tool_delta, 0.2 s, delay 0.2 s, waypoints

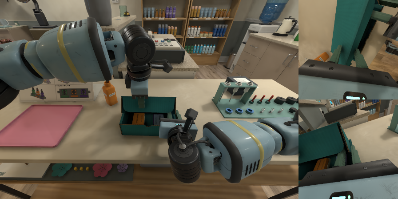R 94 330 329, 5 23 97, 100 5 -6, 19. L -28 274 342, 0 97 22, 2 22 -97, 41. Base. Camera 1226, 0 62 78, 100 0 0

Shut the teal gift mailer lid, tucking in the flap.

R501499500500500500504 L500500502499500500498 B500500500
